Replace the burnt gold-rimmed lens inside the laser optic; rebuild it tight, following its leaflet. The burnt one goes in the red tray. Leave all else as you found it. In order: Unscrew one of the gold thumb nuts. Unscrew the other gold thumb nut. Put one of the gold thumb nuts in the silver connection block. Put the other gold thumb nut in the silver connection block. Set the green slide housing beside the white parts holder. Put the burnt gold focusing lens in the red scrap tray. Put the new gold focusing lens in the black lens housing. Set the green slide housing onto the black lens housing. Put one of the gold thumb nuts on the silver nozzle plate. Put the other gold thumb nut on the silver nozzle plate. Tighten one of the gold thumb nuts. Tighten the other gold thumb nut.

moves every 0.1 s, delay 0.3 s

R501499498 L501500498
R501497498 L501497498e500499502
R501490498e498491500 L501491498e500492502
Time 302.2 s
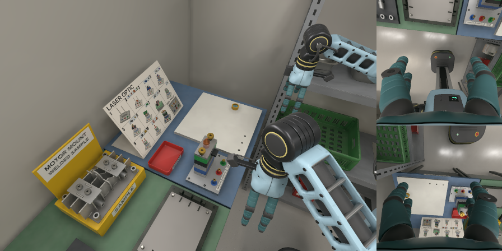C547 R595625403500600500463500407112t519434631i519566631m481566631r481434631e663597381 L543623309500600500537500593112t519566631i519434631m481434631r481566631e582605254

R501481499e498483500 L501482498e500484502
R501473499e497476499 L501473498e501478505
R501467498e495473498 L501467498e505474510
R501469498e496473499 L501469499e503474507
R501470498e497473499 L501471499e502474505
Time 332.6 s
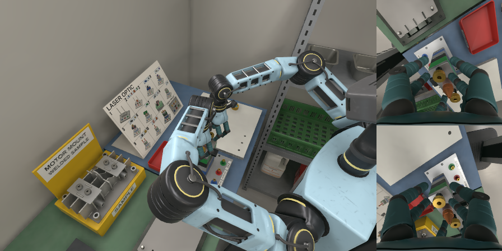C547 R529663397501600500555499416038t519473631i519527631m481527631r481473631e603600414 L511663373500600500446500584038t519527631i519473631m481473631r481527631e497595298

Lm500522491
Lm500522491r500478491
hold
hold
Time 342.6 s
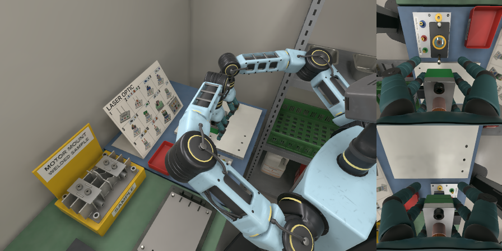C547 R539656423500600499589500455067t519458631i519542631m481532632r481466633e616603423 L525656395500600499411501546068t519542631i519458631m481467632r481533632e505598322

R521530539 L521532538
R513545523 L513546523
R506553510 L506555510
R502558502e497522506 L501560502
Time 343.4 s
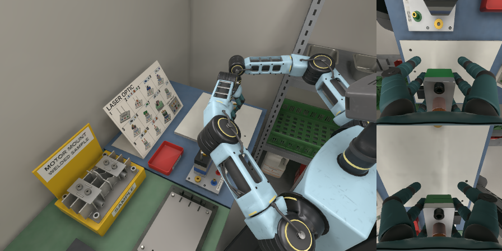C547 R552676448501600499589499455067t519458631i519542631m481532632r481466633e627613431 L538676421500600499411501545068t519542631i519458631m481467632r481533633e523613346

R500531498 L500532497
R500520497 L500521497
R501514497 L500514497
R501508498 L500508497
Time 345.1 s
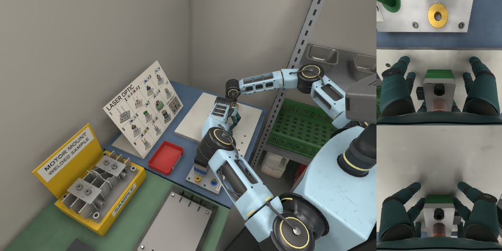C547 R552702448500600500589500455067t519458631i519542631m481532632r481466633e624624432 L538703420500600500411500546112t519565631i519436632m481438632r481562633e522626348

Rt500496501i500504501m500486499r500516499
Rt500488501i500512501m500503502r500498502
Rt500481501i500519500m500523501r500479501
Rt500481499i500520499m500531498r500469498
Rt500487499m500528497
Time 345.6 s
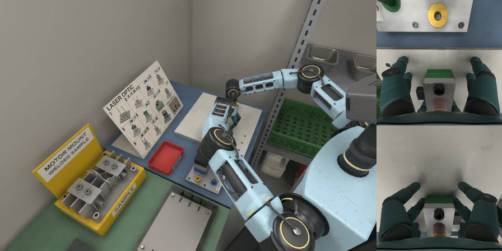C547 R552702448500600500589500455072t519456631i519544632m481533633r481466633e624624432 L538703420500600500411500546112t519566631i519434631m481434631r481566631e523626348

Rr500484496
Rr500493498
hold
R500498498t500506500i500494500m500495499r500505499 L500497498t500494500i500505500m500506500r500494500
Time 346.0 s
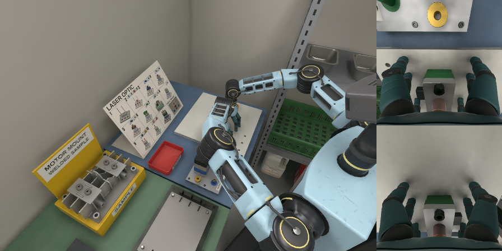C547 R552702448500600500589500455112t519435631i519565631m481562632r481438633e624624432 L538703421500600500411500546112t519566631i519434631m481434631r481566631e523626348

R500488498t500512500i500488500m500489500r500512500 L500485498t500488500i500511500m500512500r500488500
R500474499t500511500i500488500m500489500 L500470498t500488500i500511500
R500458499t500511500i500489500m500489500r500511500 L500452498t500489499i500511499m500510499r500489499
R501448501t500511500i500489500m500490500r500511500 L500439498t500489499i500510499m500510499r500489499
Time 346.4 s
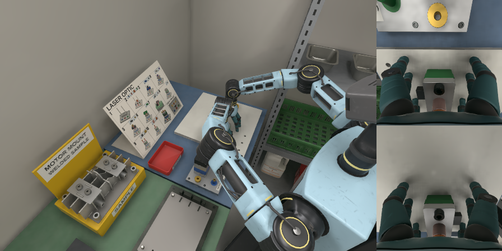C547 R552702448500600500589500455109t519437632i519563631m481563632r481437631e624624432 L538702420500600500411500546109t519562631i519437632m481437632r481563631e522626348

R504448513t500511497i500489497m500490499r500511498 L500432498t500488493i500511498m500510498r500489496
R507454527t500511491i500489492m500490494r500511492 L499431496t500486487i500512491m500511491r500488489
R511470542t500515483i500486485m500489487r500513485 L494435487t500484483i500515485m500514485r500482482
R515484551t500514484i500485483m500484482r500515483 L488444474499500500500t500487486i500516483m500516483r500485484e486467478
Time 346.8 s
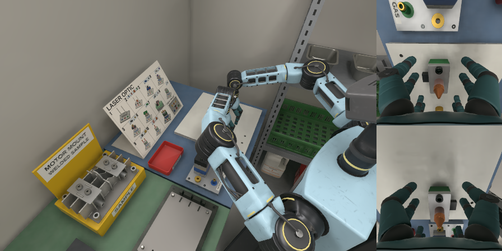C547 R552688449500600500589500455080t519453631i519549631m481549632r481451631e626619432 L538686421500600501411500545080t519546630i519451631m481451631r481548631e521618346

R522495553t499511488i500487486m500486485r500513486 L479461458t500491490i500512486m500513486r500489488
R528499552i500491490m500489489r500510490 L473479445t500497497i500509491m500510491r500496496
R533504548t500502497i500497496m500496495r500503496 L469491437t500498498i500503496m500503496r500497497
R534512542t500502498i500498497m500498497r500502497 L469498436i500502498m500502498r500497498
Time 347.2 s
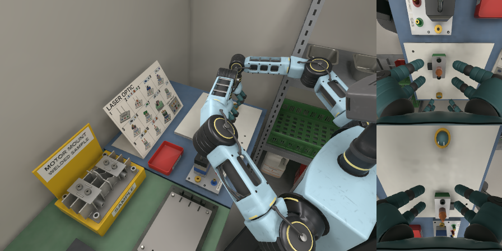C547 R556679463500600499589500455045t519470614i519532617m481533618r481468617e626616432 L536665416500600501411499545043t519528613i519469616m481468616r481530614e519607342

R527525530t500500499i500499500m500499500r500501500 L471505441t500495497i500507497m500507497r500491496
R517537518t500505497i500491496m500491496r500509496 L476511450t500499500i500501499m500501499r500499499
R508540508t500501500i500499500m500499499r500501500 L484520466
R503535502t500505497i500493496m500493495r500507495 L491525481t500502501
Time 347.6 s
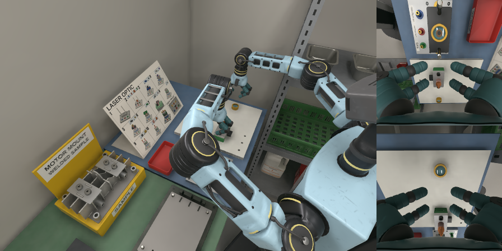C547 R567681479500600499589499455035t518475610i519526610m481526611r481474610e628620433 L525661396500600502411499545034t519525609i519474610m481474610r481525610e506600324

R502522500t500498501i500503501m500503500r500497501 L497521492m500499500
hold
Rm500504502
hold
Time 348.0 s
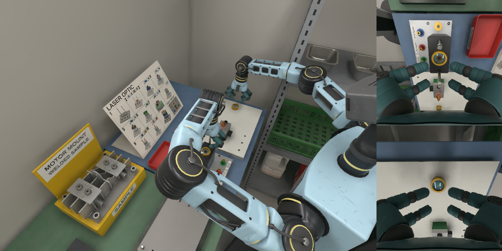C547 R570693483500600499589499455026t518478608i519520608m481521608r481480608e628626434 L520668385500600501411500546032t519524609i519476609m481475609r481525610e498602312

hold
Ri500501500r500499500
hold
hold
hold
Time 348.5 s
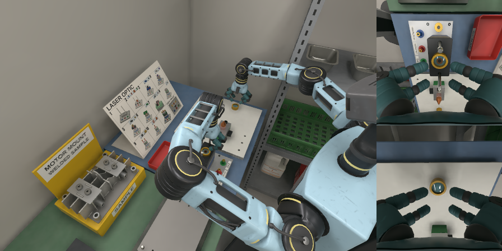C547 R570695483500600500589500455033t518475609i519524609m481525609r481476610e628627434 L520670385500600500411500546033t519525609i519475609m481475609r481525610e498603312

hold
hold
R500499498 L499500498
hold
hold
R500499498
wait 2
R500510499 L500511499
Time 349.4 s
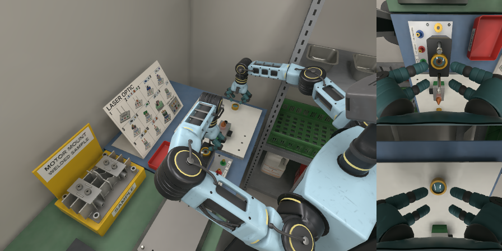C547 R570695483500600500589500455033t518475609i519525609m481525609r481475610e628627434 L520670385500600500411500545033t519525609i519475609m481475609r481525610e498603312

R500520499 L500521498
R499526499 L500528498
R499525500501500500500 L500528499
R500521499 L501523499
R501516499 L501518498e500505505
